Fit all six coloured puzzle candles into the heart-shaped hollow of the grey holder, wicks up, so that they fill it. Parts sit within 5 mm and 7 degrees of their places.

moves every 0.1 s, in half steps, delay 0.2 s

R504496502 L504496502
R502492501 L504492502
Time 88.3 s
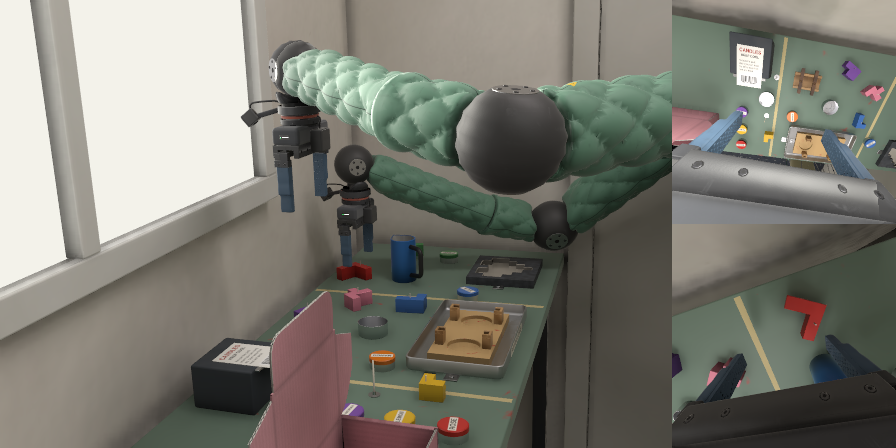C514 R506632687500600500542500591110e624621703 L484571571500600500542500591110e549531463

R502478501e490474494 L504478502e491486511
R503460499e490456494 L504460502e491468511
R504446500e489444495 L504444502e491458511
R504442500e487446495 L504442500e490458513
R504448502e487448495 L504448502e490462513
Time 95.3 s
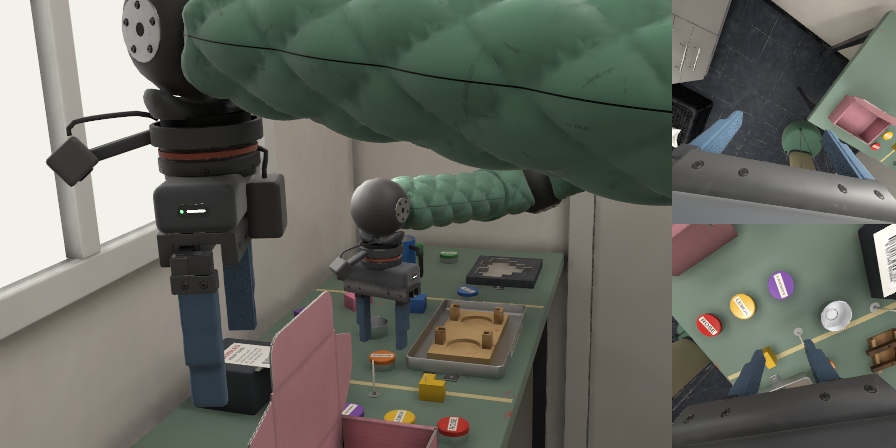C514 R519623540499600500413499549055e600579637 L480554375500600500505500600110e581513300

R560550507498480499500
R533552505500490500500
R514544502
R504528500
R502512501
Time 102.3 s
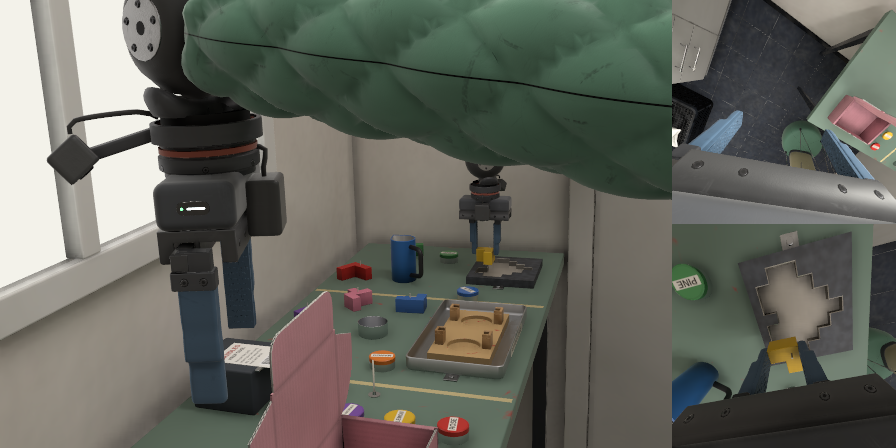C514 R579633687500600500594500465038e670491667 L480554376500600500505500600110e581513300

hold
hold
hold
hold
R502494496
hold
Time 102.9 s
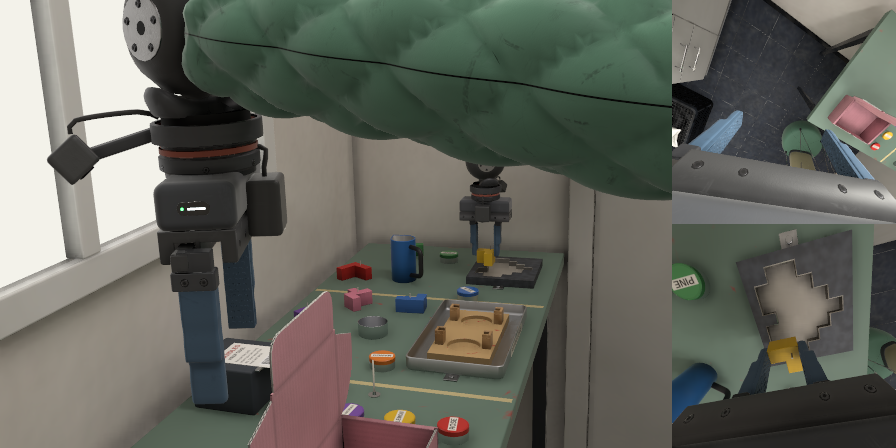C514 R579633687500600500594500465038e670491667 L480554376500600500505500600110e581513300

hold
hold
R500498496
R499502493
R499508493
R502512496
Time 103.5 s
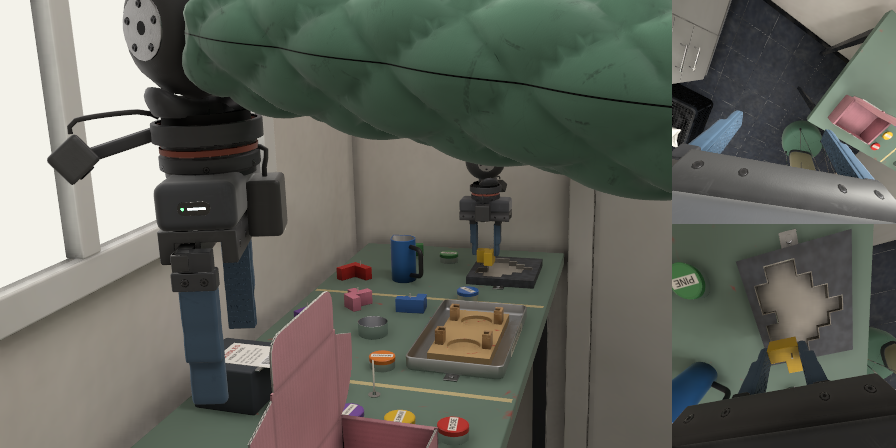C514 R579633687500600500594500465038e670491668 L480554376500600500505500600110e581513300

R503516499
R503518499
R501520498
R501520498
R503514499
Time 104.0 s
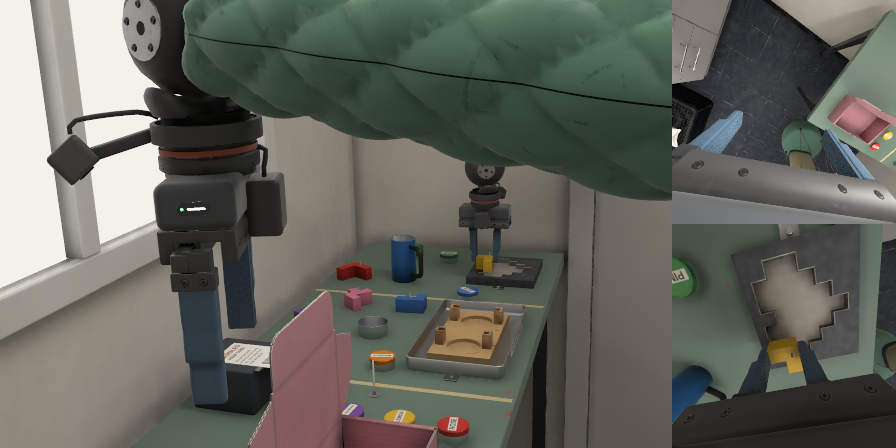C514 R579638686500600500594500465038e668495668 L480554376500600500505500600110e581513300

R503508497
R503502497
hold
hold
R501496498500500500510
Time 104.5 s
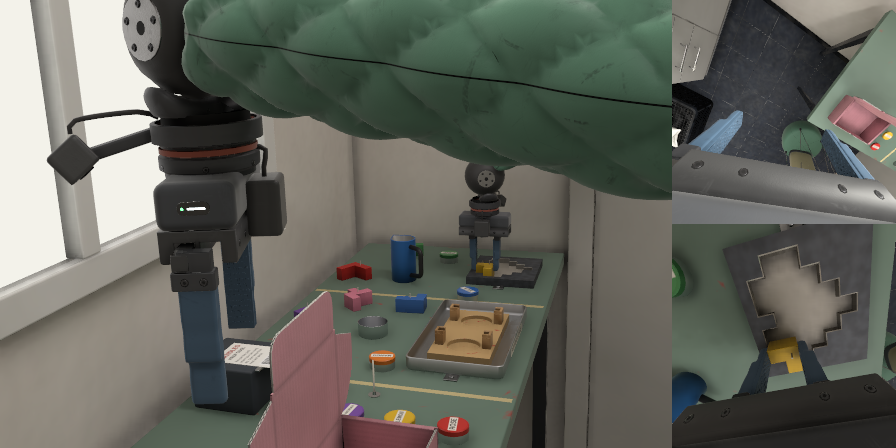C514 R579641686500600500594500465038e668497669 L480554376500600500505500600110e581513300

hold
hold
hold
R503490497
R503478497
R502460496
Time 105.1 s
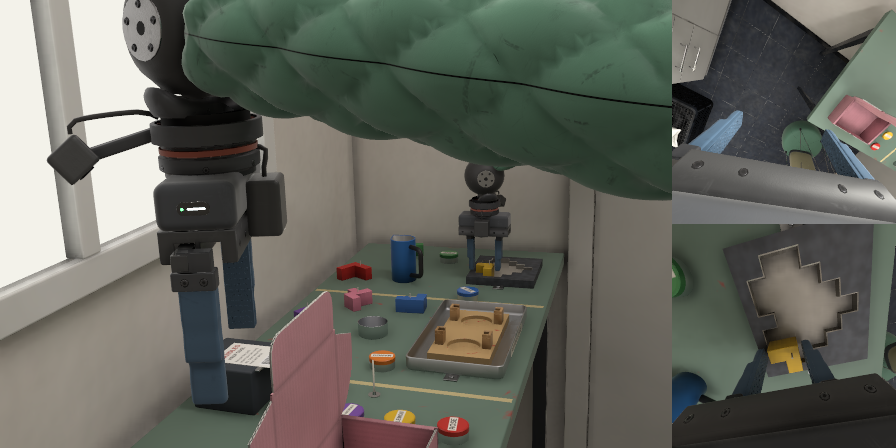C514 R579641686500600500594500465048e668497669 L480554376500600500505500600110e581513300

R497442492
R483436473499502502500
R461446443499506502500
R443462418500510500503
R431482400500514500500
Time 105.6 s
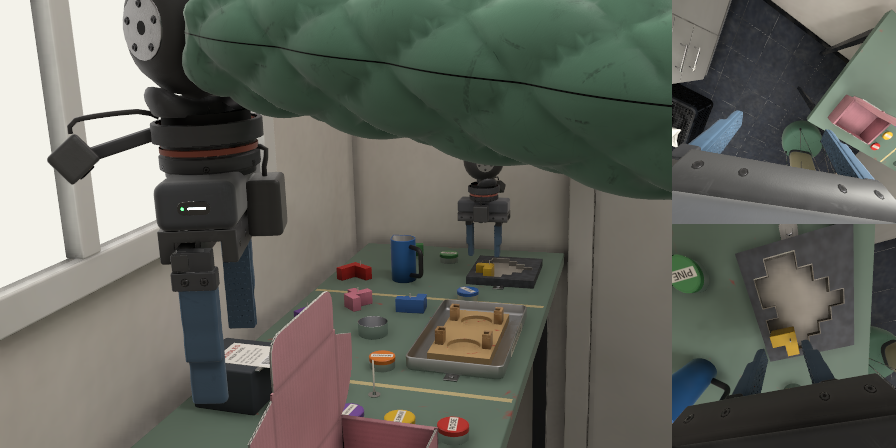C514 R575629681500600500593500463048e670490667 L480554376500600500505500600110e581513300

R424492391500514500500
R422498390500514500500
R417496397500516500500
R410496403500516500500
R399496413500516500503
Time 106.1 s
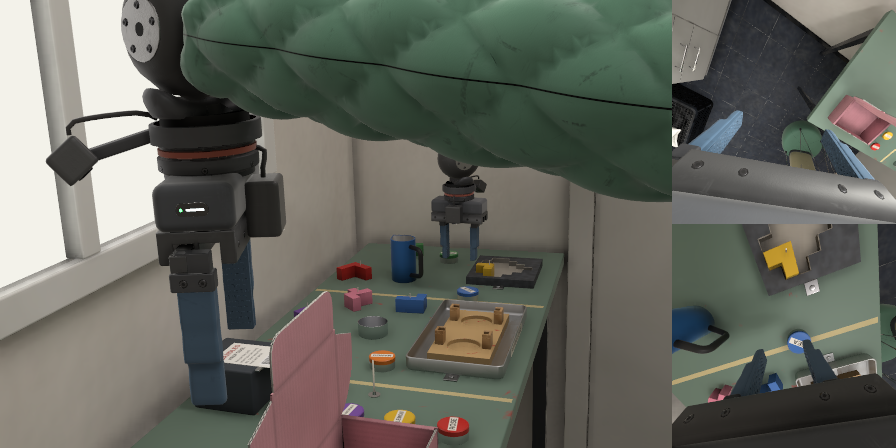C514 R557627657500600500588500453051e663507670 L480554376500600500505500600110e581513300

R392496426500516500500
R385496438499516502500
R382498451501514503500e403632467
R373498461502514501500
R371494473502514501500
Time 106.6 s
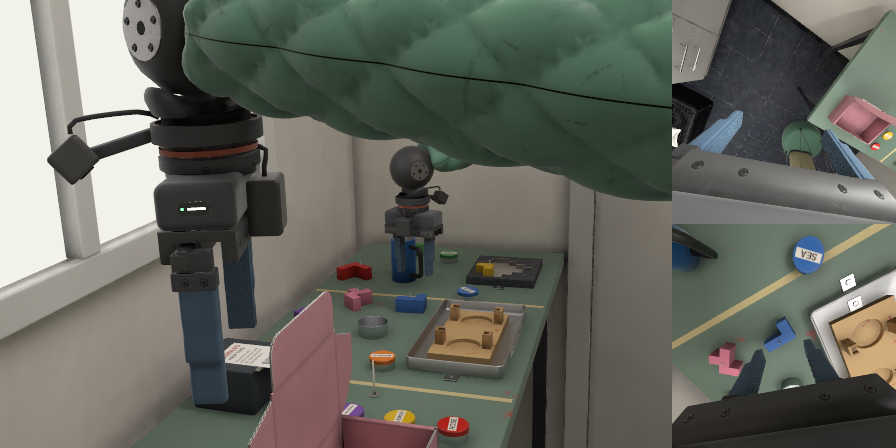C514 R528627638500600499580500440054e645542666 L480554376500600500505500600110e581513300

R372496480500516500500
R374500485501516503500
R385508485501512503500
R403516488502508501500
R432528492502504501500e419534450
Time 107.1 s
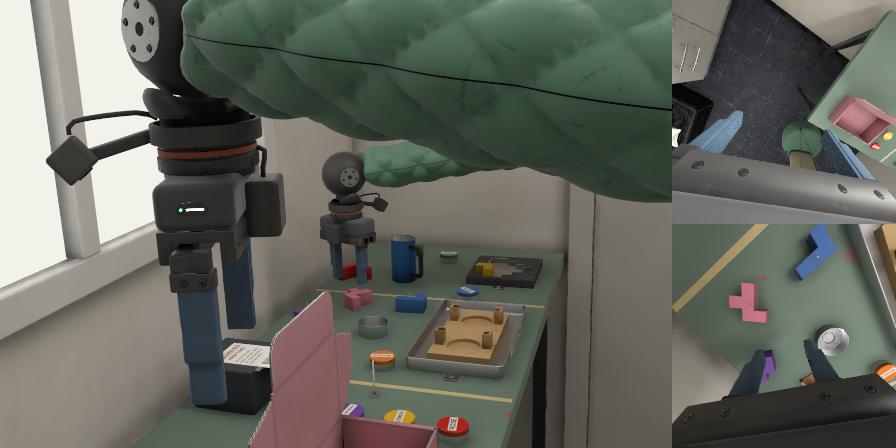C514 R491628632500600499571499429054e617564653 L480554376500600500505500600110e581513300

R465536496
R490532503
R502520501
R504508502
hold
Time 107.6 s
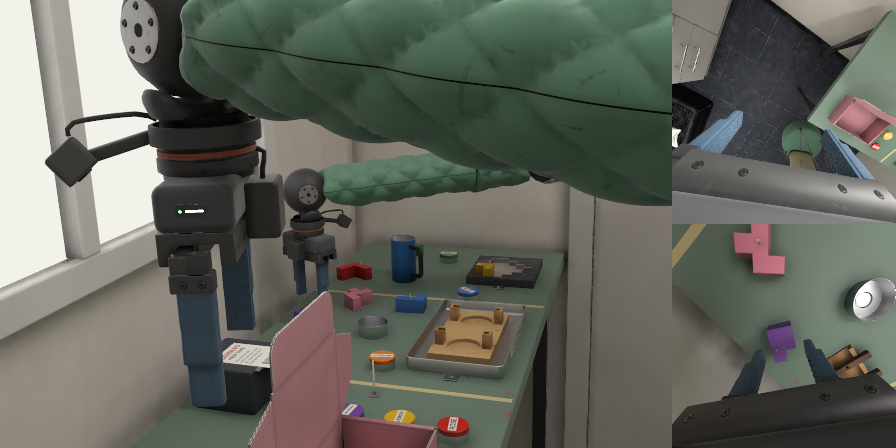C514 R481635631500600500570500428054e608569646 L480554376500600500505500600110e582513300

hold
hold
hold
hold
hold
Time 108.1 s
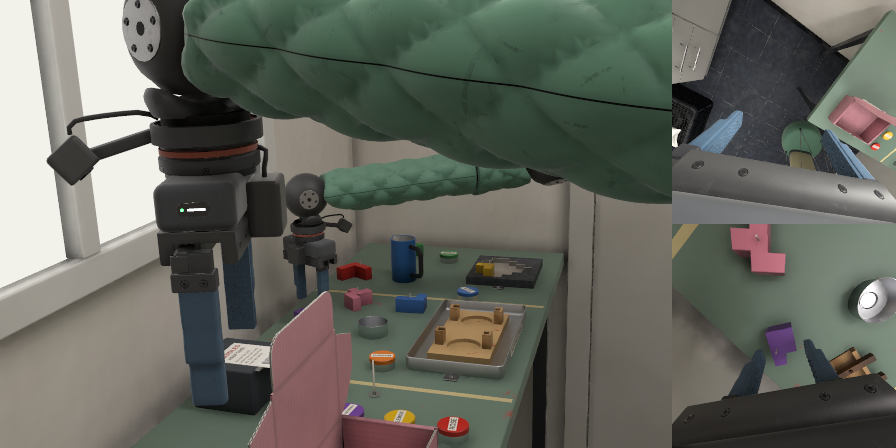C514 R481636631500600500570500428054e608569646 L480554376500600500505500600110e581513300

R506496502
hold
hold
hold
R501504498
R500512500
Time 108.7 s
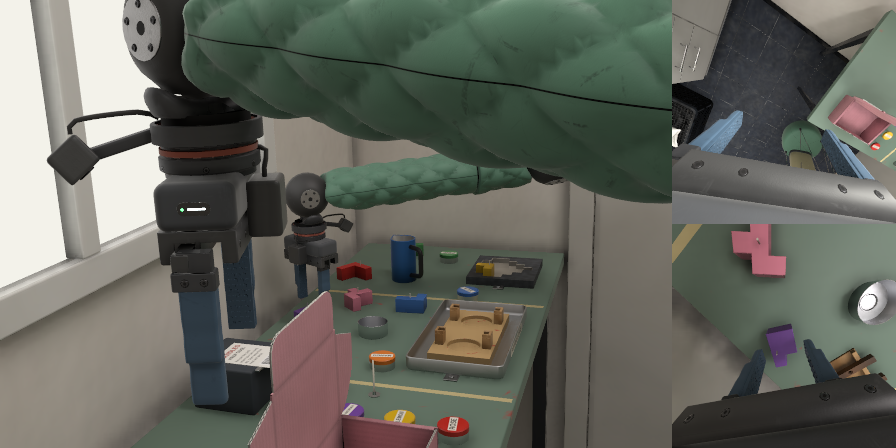C514 R482636632500600500570500428054e608569647 L480554376500600500505500600110e581513300

R500524500500502500500
R500528500
R503526499
R503514499500500500460
R503504499500500500460
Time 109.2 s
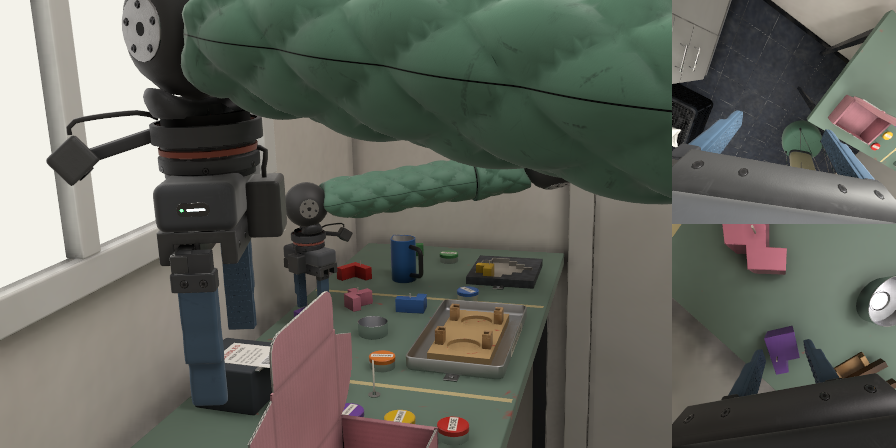C514 R481642632500600500569500428054e607572645 L480554376500600500505500600110e581513300

R503498499500500500460
R503496499500500500460
R503494499499500502490
R501486498499500502490
R502470501500500500490
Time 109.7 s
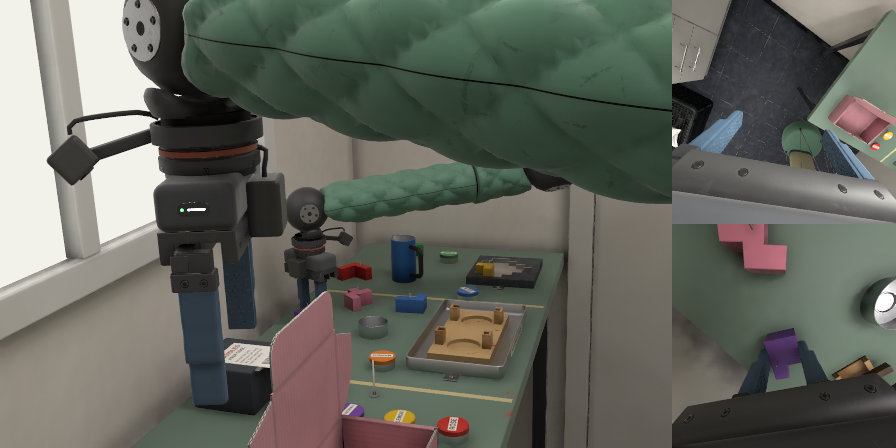C514 R481643632500600500569500428038e607572645 L480554376500600500505500600110e581513300

R506446500500498500500
R516424502500494500500
R541418510500484500500e521460528
R569424517500470500500
R596448524500460500500
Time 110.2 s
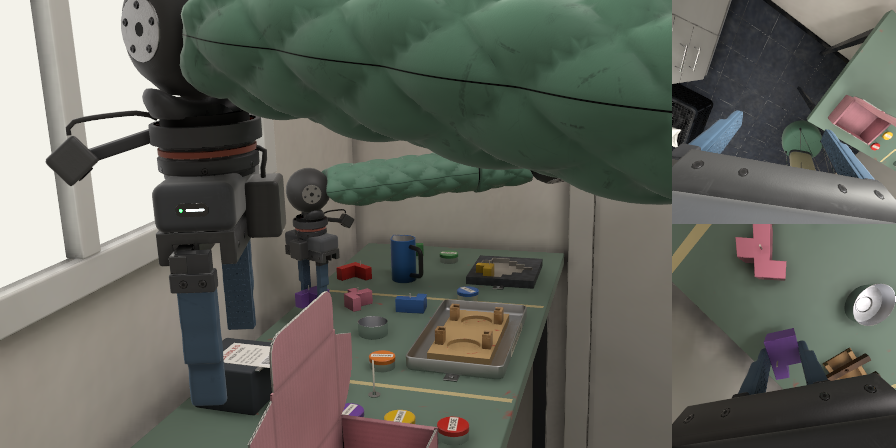C514 R485629632500600500573500432038e611566650 L480554376500600500505500600110e581513300

R612472527500452500500
R614488527498450499500
R616494528499450497500
R614500527501450498500
R618500529500448500500
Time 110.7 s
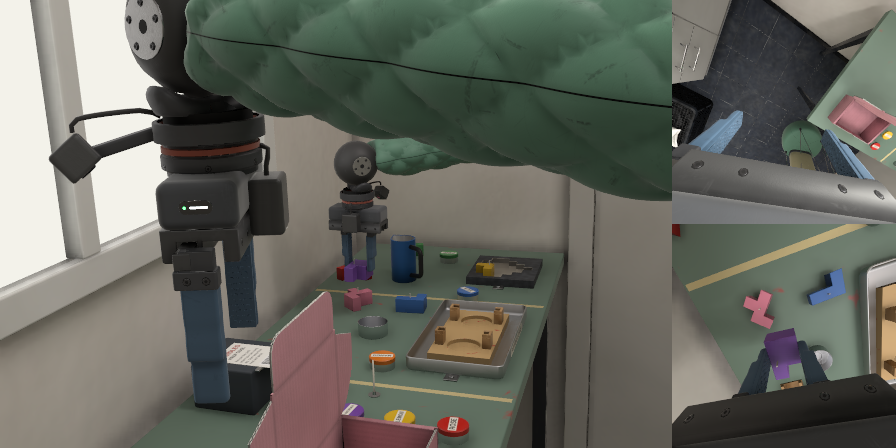C514 R515622639500600500596500471038e636549663 L480554376500600500505500600110e581513300

R617498535498448499500
R615496541498450499500
R610496547500450500500
R604496553500450500500
R599496564501450498500
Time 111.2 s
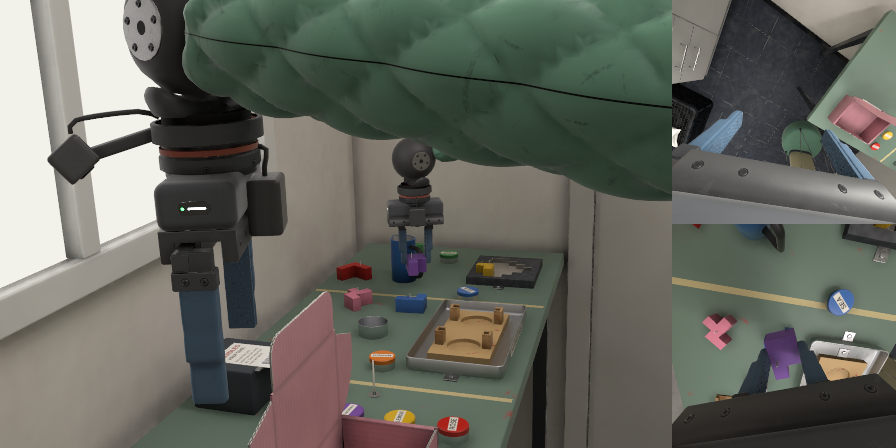C514 R541623648499600500599501512038e658520670 L480554376500600500505500600110e581513300

R592496570501450498500
R588496579500448500500e535426493
R584496584500450500500
R579494591500450500500
R572494592500450500500
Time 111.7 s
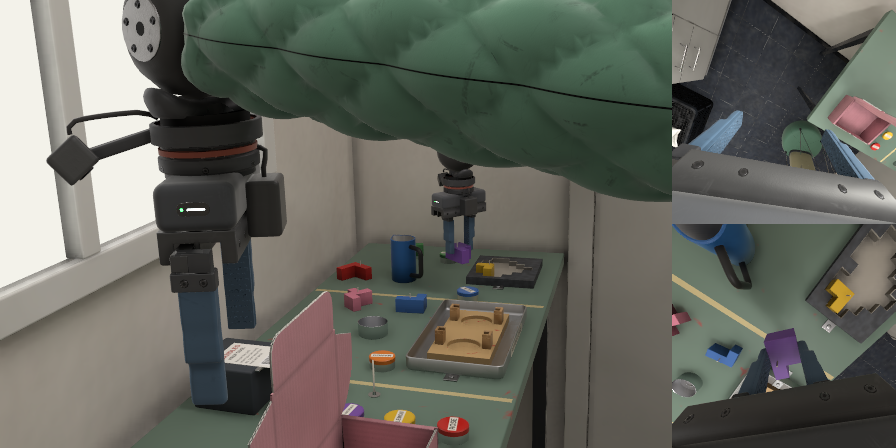C514 R567623670500600500581500558038e669494668 L480554376500600500505500600110e581513300

R570496593500448500500
R569498591500448500500
R568500593503450499500
R567504590503454499500
R559516578502466501500
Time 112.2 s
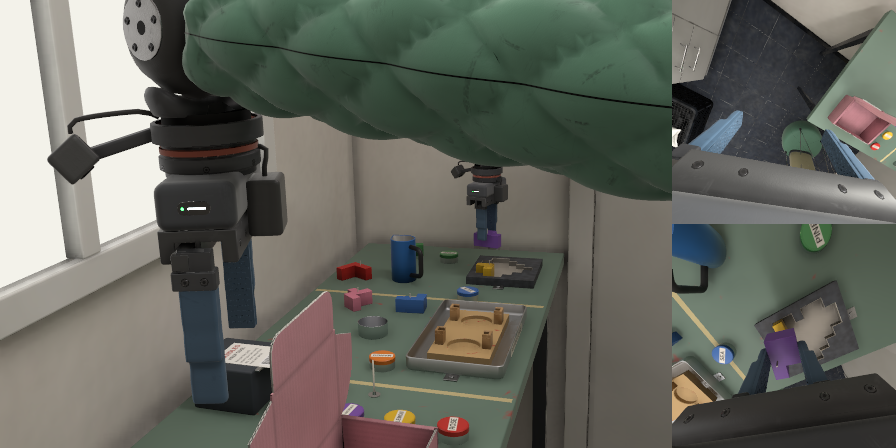C514 R585623694500600500548500588038e675484665 L480554376500600500505500600110e581513300

R550528564500480500500
R530538538500490500500
R515538517
R506526502
R503510497
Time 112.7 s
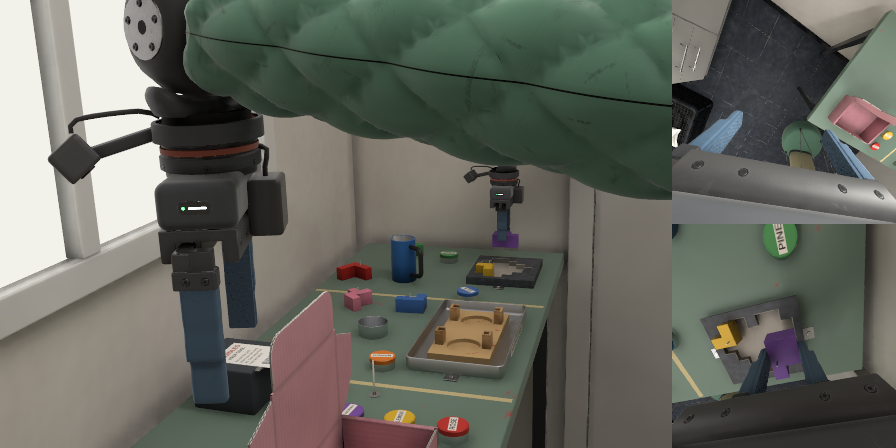C514 R594631706500600499535501594038e675487666 L480554376500600500505500600110e581513300

R502500496
hold
hold
hold
hold
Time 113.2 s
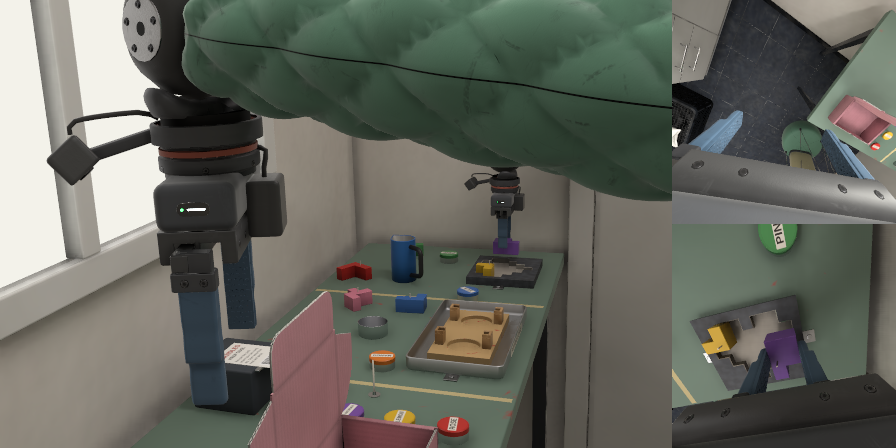C514 R594633706500600500535500594038e675488667 L480554376500600500505500600110e581513300

hold
hold
R500494496
hold
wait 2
R499498502500502500500
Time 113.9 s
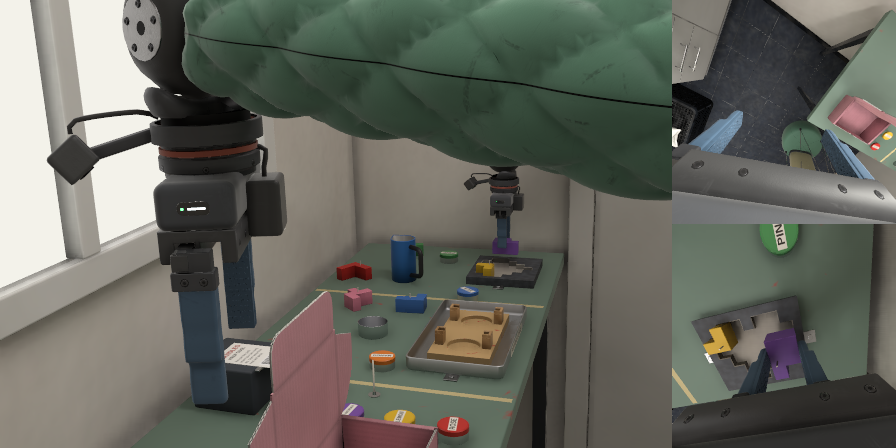C514 R593633706500600500535500594038e675488667 L480554376500600500505500600110e581513300

R495500502
R496504500
R501510498
R502516494
R500520494
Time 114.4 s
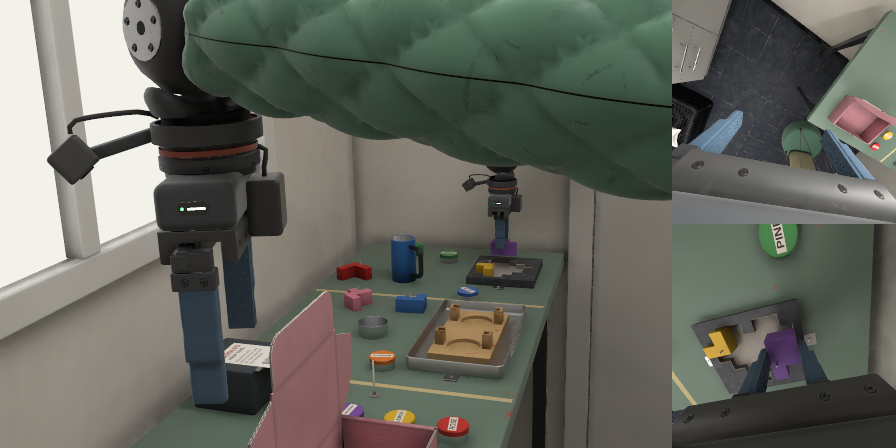C514 R592635706500600500536500593038e674490667 L480554376500600500505500600110e581513300

R500520494500498500500
R503518497
R503514499
R503510499
hold
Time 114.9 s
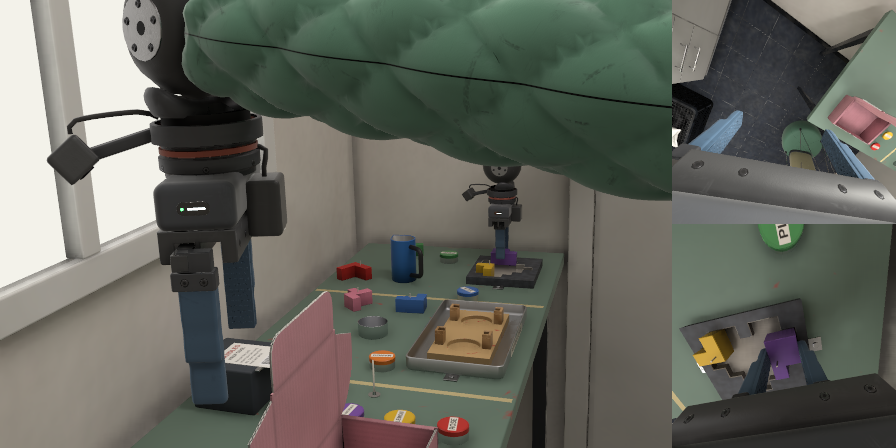C514 R592641706500600500535500594038e672494668 L480554376500600500505500600110e581513300

hold
hold
R501496498500500500510
hold
hold
hold
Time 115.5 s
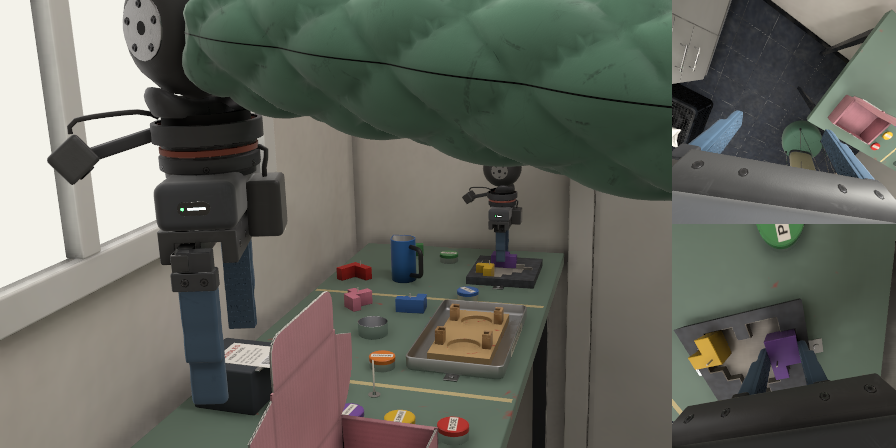C514 R592641706500600500535500594048e672495668 L480554376500600500505500600110e581513300

R501490498
R503478499
R501456498
R502430496502498501500
R490404498502490501505
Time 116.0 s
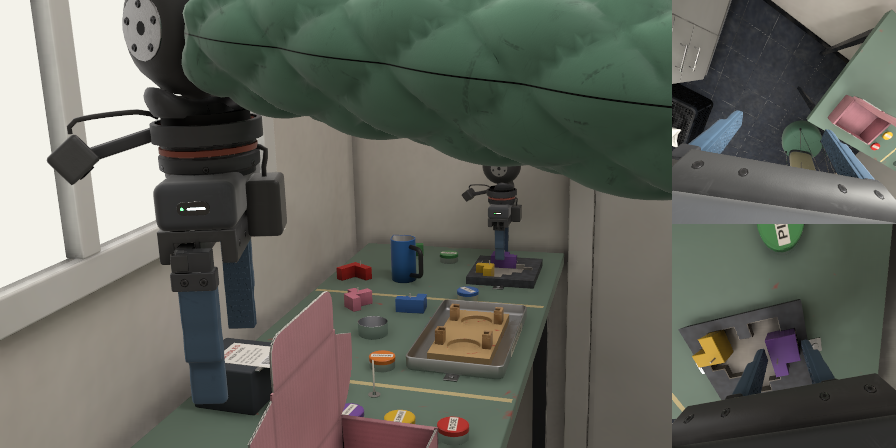C514 R592636706500600500535500594048e673492667 L480554376500600500505500600110e581513300

R472388495500478500500
R442396494500470500507
R414420493500464500500
R389454491498462499507
R376480492498462499500
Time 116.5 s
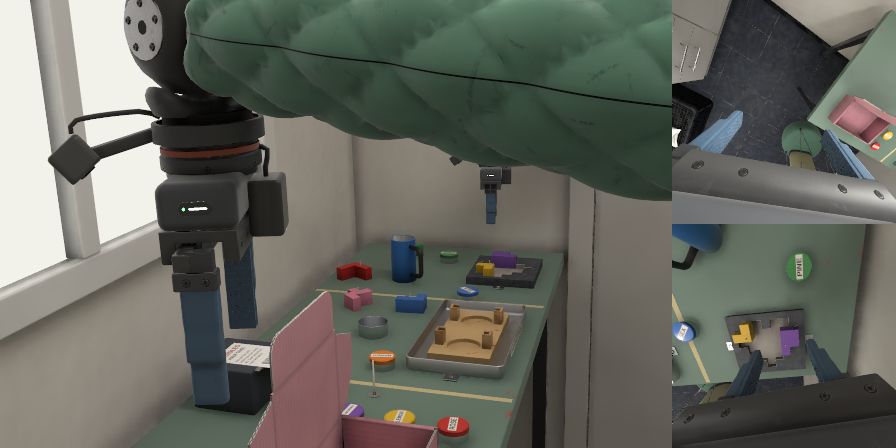C514 R581614705500600501515499599060e676485666 L480554376500600500504500600110e581513300

R374496492500462500505
R373498489502460501500
R375494488502460501500
R375492488501462503500
R373496489501462503500
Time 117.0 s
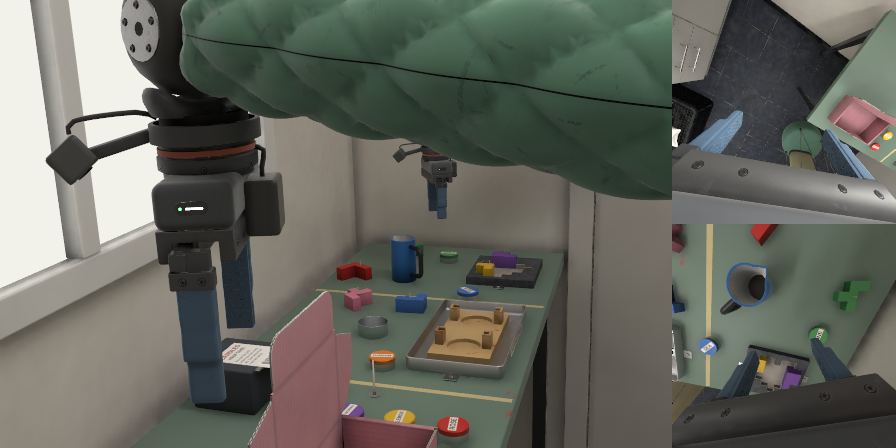C514 R548612704501600500480501598072e662511670 L480554376500600500505500600110e581513300

R375504490502462501500e382636477
R379522489502460501500
R396546490502462501500
R421570492502468501500
R453580494502476501500
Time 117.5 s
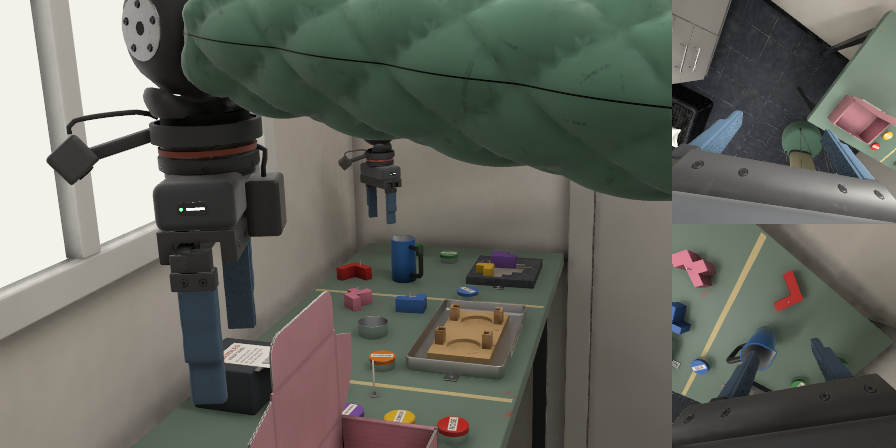C514 R514619702500600499445501584072e636542665 L480554376500600500505500600110e581513300

R480576496502484501500
R496558498
R503540499
R504520500
R503508499
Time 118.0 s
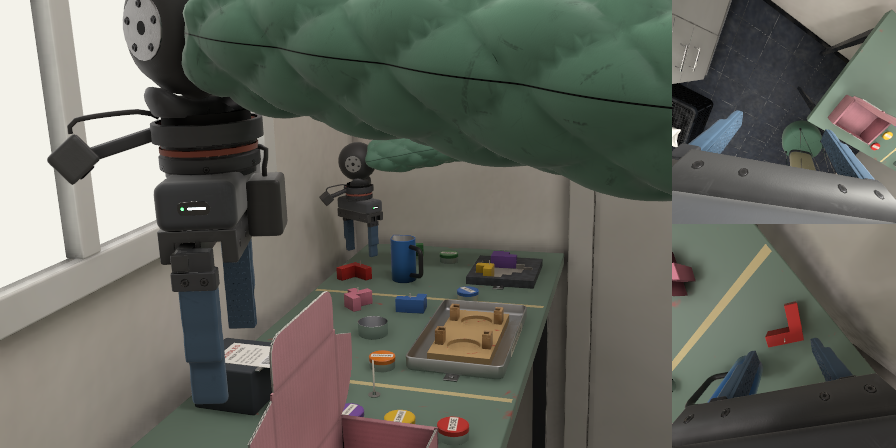C514 R509634701500600500437501578072e626553660 L480554376500600500505500600110e582513300

hold
hold
hold
hold
hold
hold
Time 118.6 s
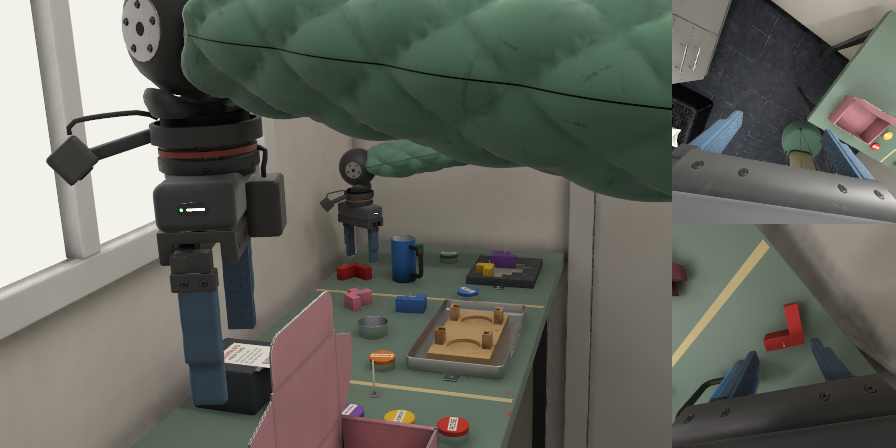C514 R509636702500600500437500578072e626553660 L480554376500600500505500600110e581513300

R505494498
hold
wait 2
R501504498
R499512497
R499522497
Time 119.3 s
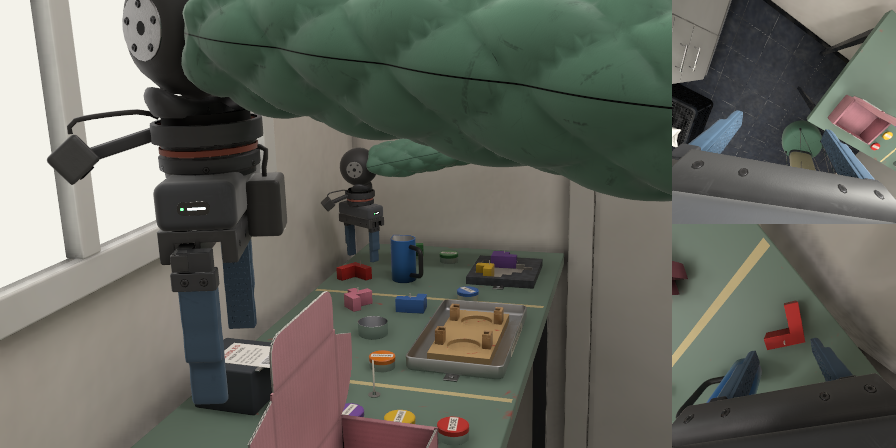C514 R509636702500600500437500578072e626553660 L480554376500600500505500600110e581513300

R499528497
R501522498
R503512499502500501460
R503502499502500501460
R503498497500500500460
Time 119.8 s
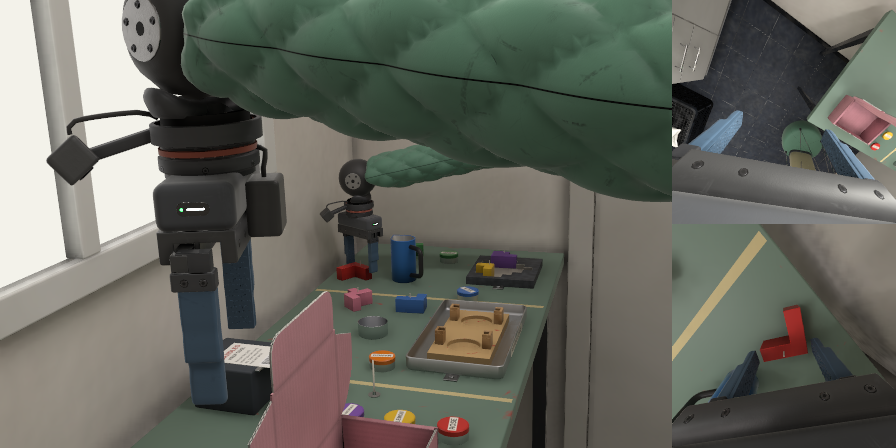C514 R508643702500600500438500578060e624557658 L480554376500600500505500600110e581513300

R503496497500500500490
R503494499500500500490
R503486499500500500490
R503472499
R503446497
R505424498499504502500
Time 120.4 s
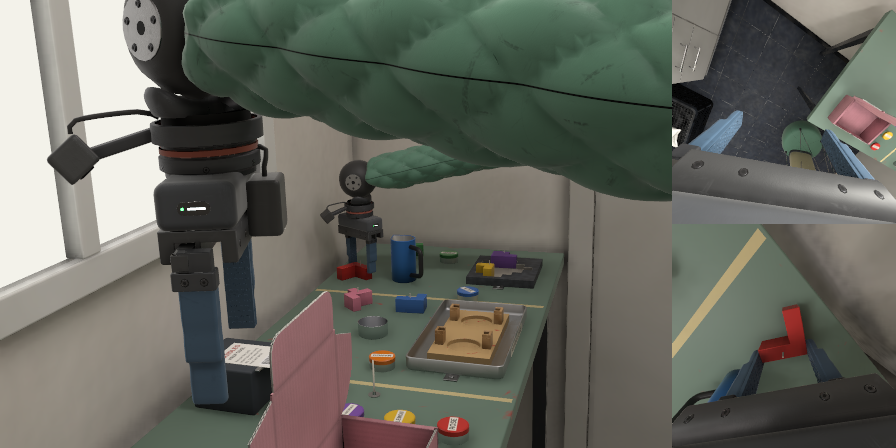C514 R508642701500600500437500578058e625556658 L480554376500600500505500600110e581513300

R514400497499514502500e509462515
R525388493500524500500
R543388490500530500500
R564404485500534500500
R590430481498534499500
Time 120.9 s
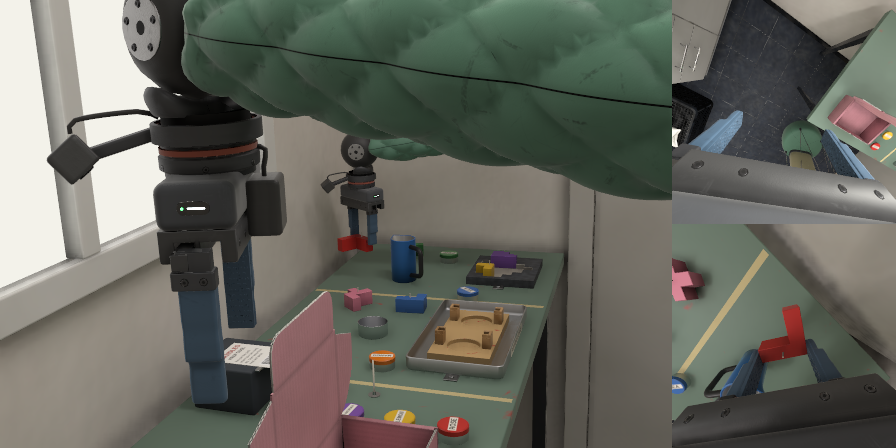C514 R513617700500600501450499587058e635543664 L480554376500600500505500600110e581513300

R609456476498536499500
R618480475497536501500
R624492473500536500500
R624496473498534499500
R622496472498536499500e565394494
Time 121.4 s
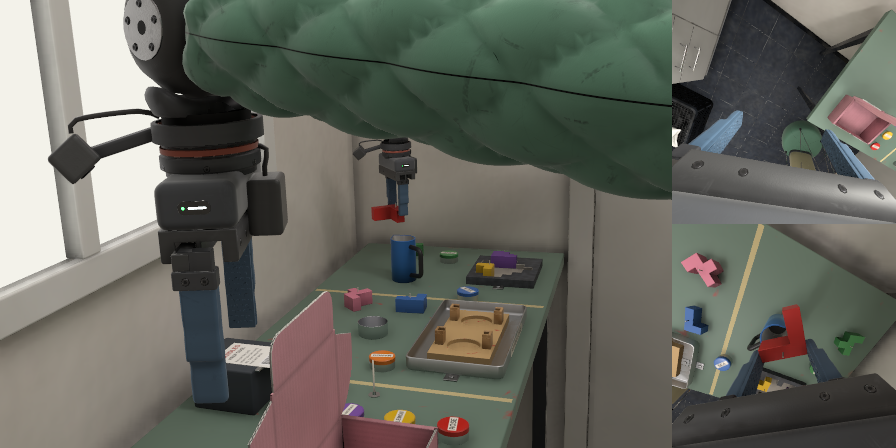C514 R537607695500600501477499597058e659515670 L480554376500600500505500600110e581513300

R624498473498536499500 L501500498
R624500473498536499500
R623508475498536499500
R618522477499536502500
R597550479500534500500
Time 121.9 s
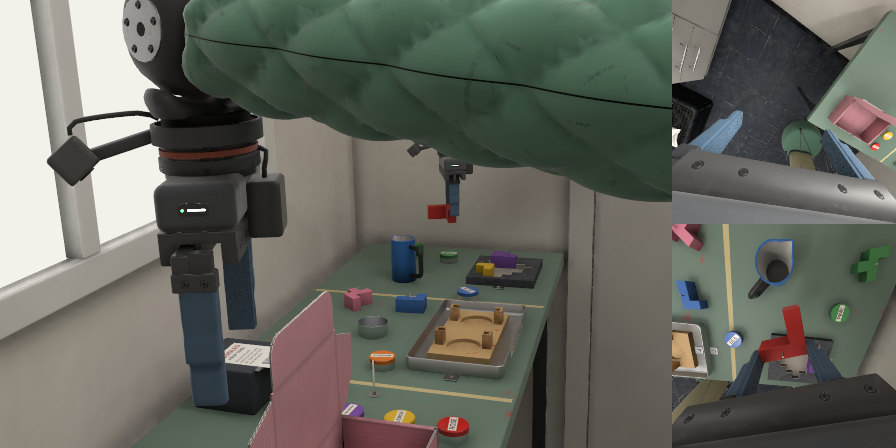C514 R567608688500600500508500600058e676485666 L480554376500600500504500600110e581513300

R571570484500530500500
R543582490498522499500
R524578495500514500500
R512562496
R507544499
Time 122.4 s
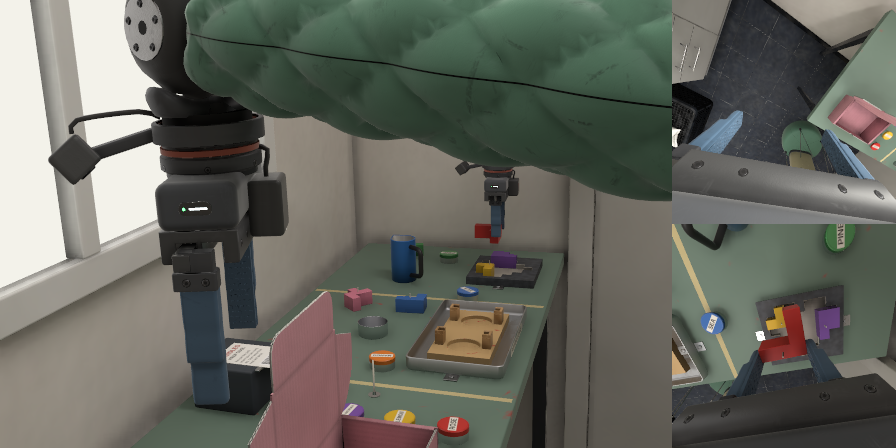C514 R586624684500600499534501594058e677483665 L480554376500600500505500600110e580513301

R503522497500500500500
R502506496
hold
hold
R503498499
